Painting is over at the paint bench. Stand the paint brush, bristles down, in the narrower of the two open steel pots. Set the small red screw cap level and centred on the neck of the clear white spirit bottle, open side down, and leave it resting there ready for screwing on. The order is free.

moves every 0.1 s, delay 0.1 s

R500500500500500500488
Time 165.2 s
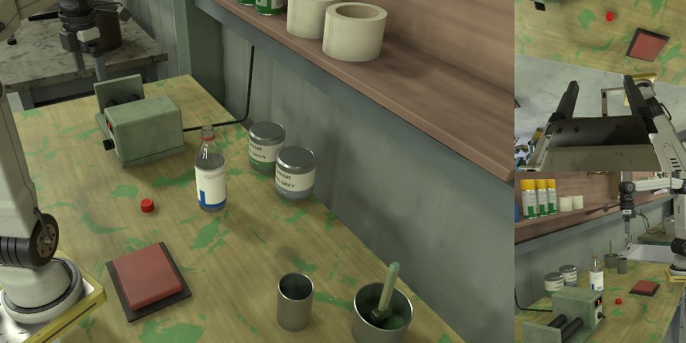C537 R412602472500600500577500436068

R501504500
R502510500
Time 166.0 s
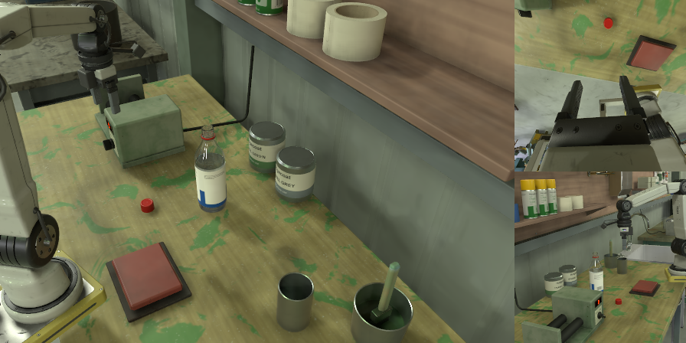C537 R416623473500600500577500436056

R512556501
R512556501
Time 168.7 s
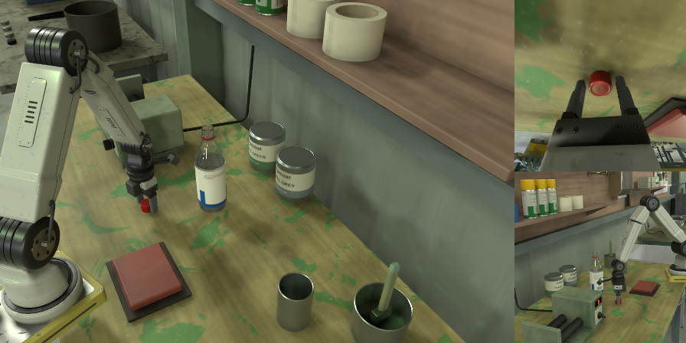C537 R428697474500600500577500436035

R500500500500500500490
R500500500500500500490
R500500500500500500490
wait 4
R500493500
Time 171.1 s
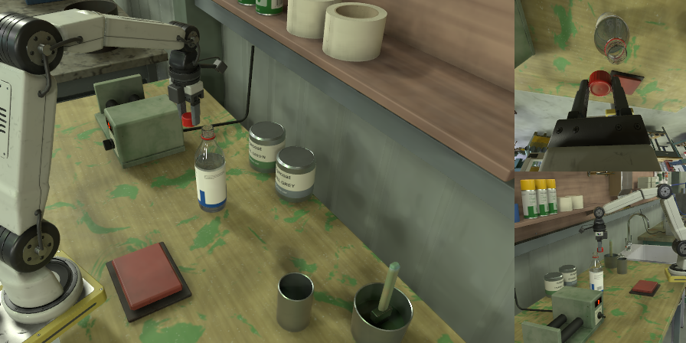C537 R464633477500600500577500436033

R520501502
R509502501
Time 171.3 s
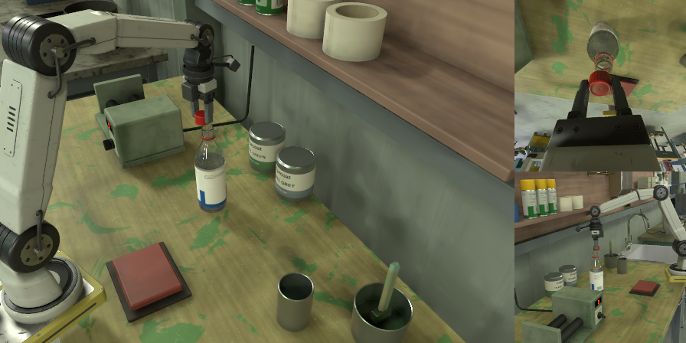C537 R469632478500600500577500436033

R503501501
hold
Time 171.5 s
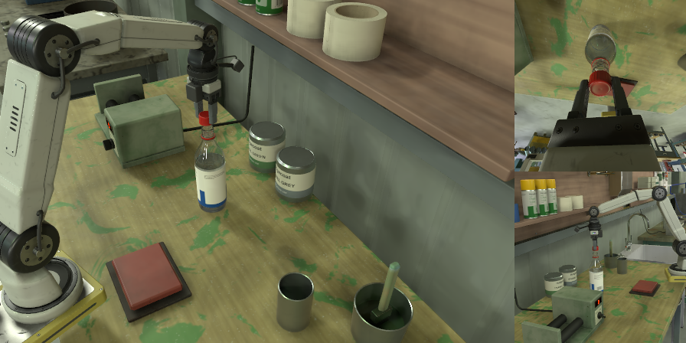C537 R471633478500600500577500436033

R500500500
hold
R500503500
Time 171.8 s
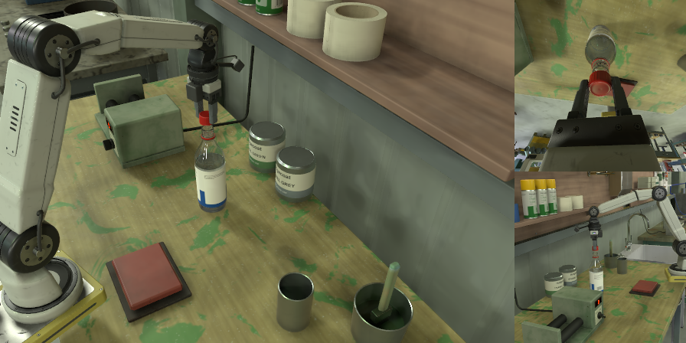C537 R471633478500600500577500436033

R501507500
R501510500
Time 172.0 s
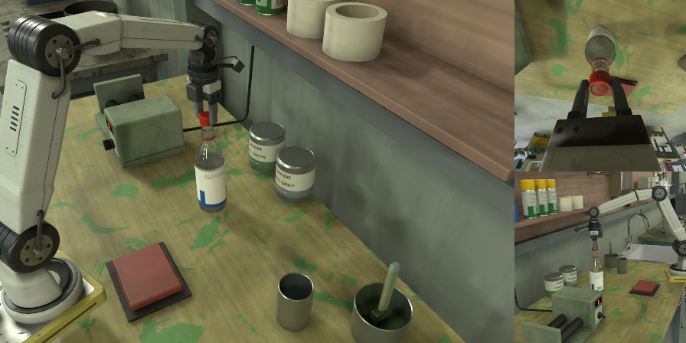C537 R471634478500600500577500436033

R501510500
R500510500
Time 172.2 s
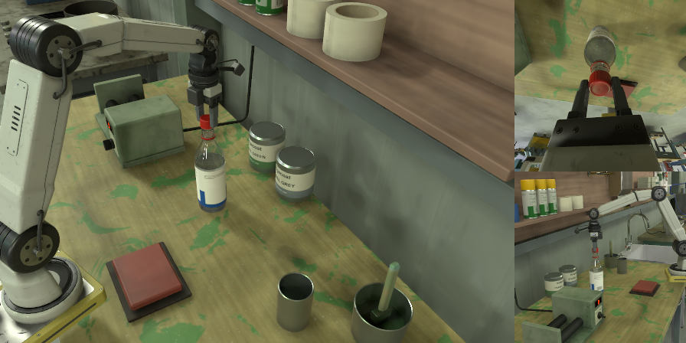C537 R471636478500600500577500436033

R500509500
R500509500
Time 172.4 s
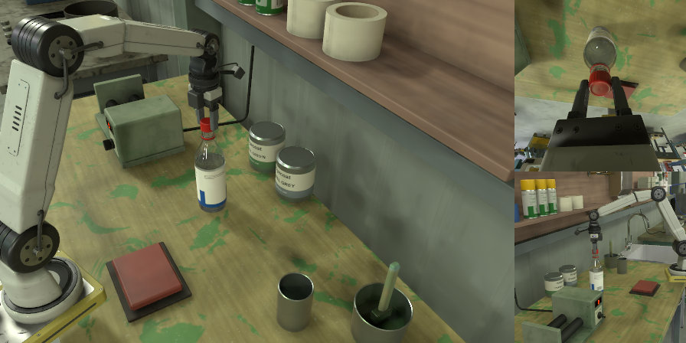C537 R471638478500600500577500436033

R500508500
R500506501
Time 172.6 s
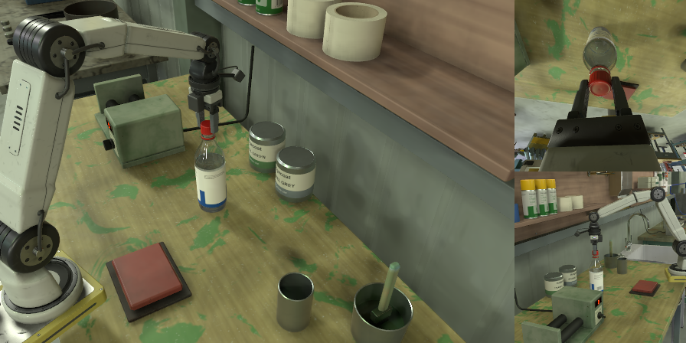C537 R471639478500600500577500436033

hold
R500501500
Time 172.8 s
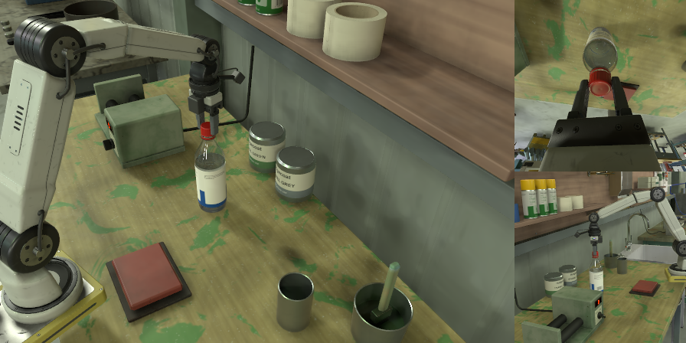C537 R471640478500600500577500436033

hold
hold
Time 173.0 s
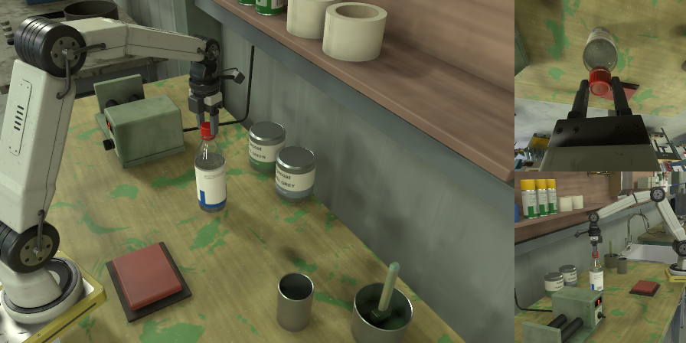C537 R471640478500600500577500436033

R500501500500500500523
hold
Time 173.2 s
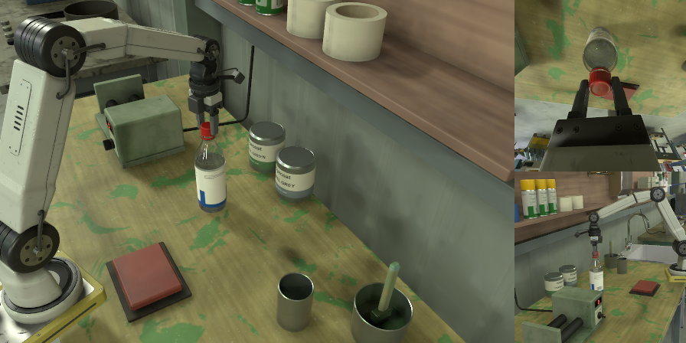C537 R471640478500600500577500436034

hold
hold
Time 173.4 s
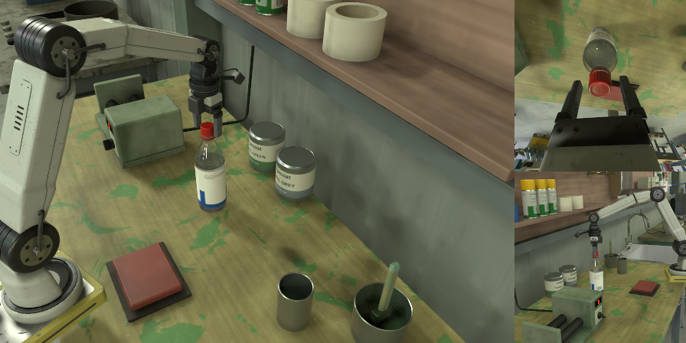C537 R471641478500600500577500436056

hold
hold
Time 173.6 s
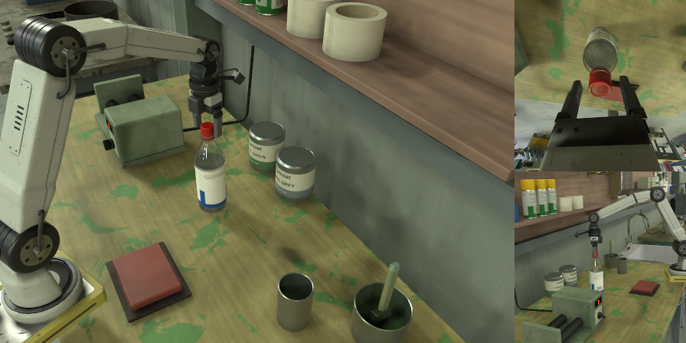C537 R471641478500600500577500436056

R500494500
R500487500
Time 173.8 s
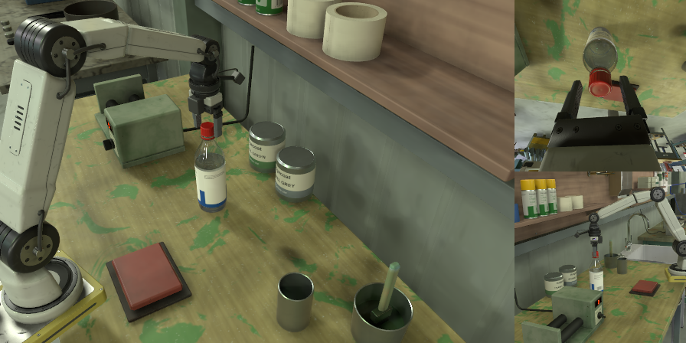C537 R471641478500600500577500436056

R502476498
R505470494
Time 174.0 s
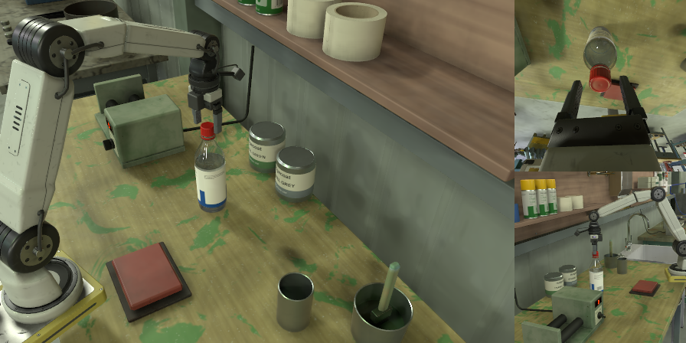C537 R471637478500600500577500436056

R511474486500501500500
R518484478501502499500
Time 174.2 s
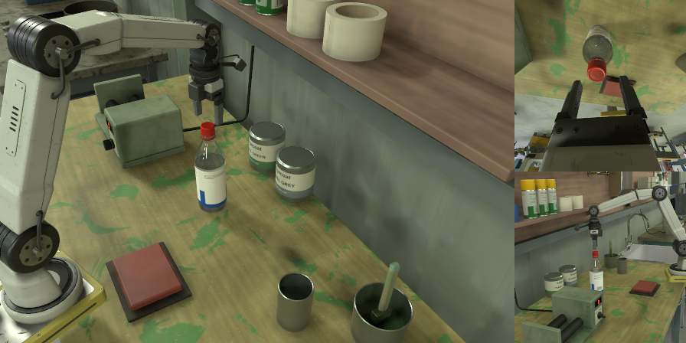C537 R473630476500600500577500436056

R526494468502503498500
R531500461502503497500
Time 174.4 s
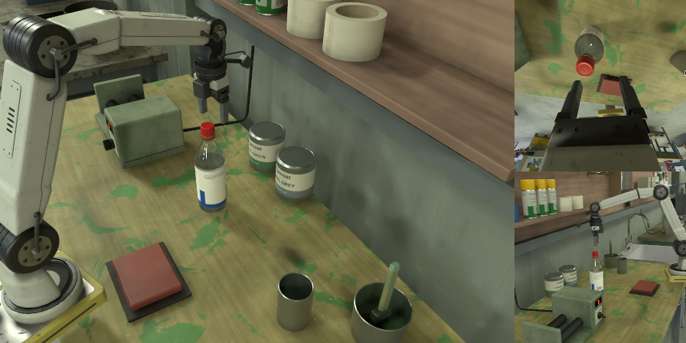C537 R477628471501600501576500435056

R533503458502504496500
R534503458503505496500
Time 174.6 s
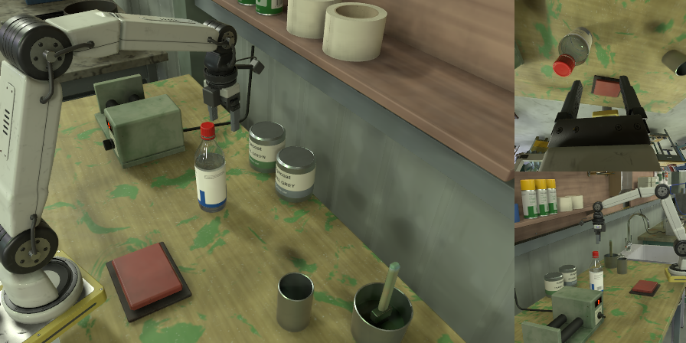C537 R484628462503600503574499433056

R534504458503505497500
R534503458503504497500
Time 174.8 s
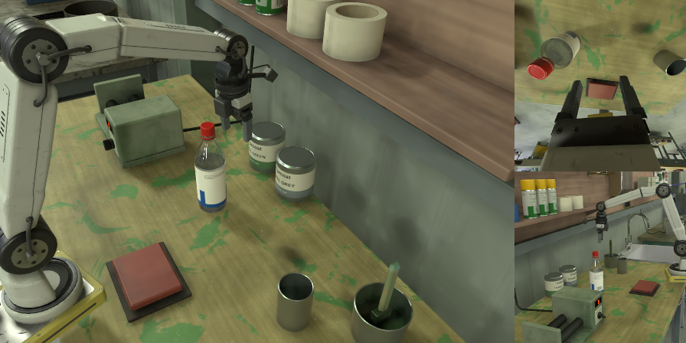C537 R492629453506600505572499430056

R534503458502504496500
R534503458502504496500
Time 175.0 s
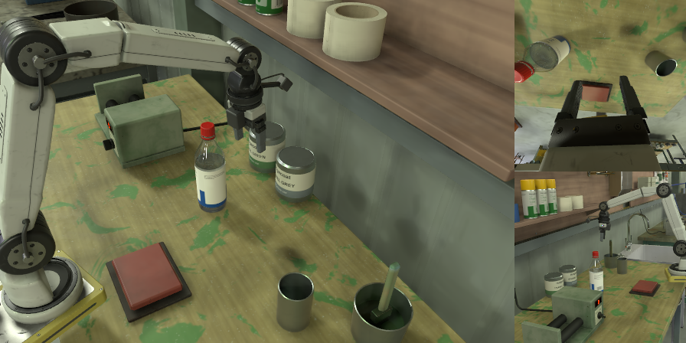C537 R499629445508599507570499428056

R534504459503504497500
R534503459503505497500
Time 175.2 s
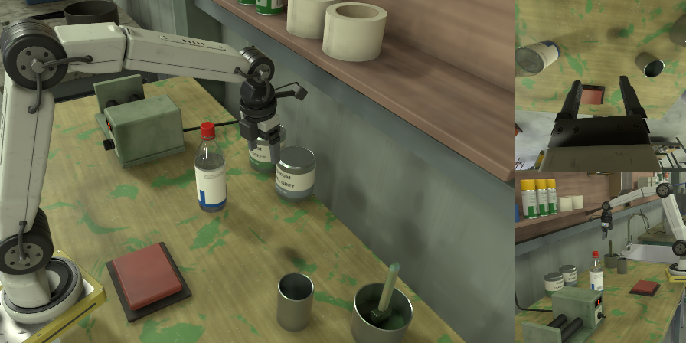C537 R506630436511599509567499426056

R534503458502505496500
R535503458502504496500
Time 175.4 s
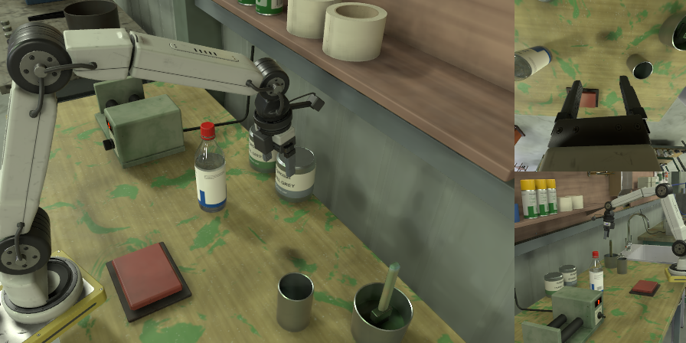C537 R513631427514598511565499424056

R534503458503504496500
R534503458503505496500
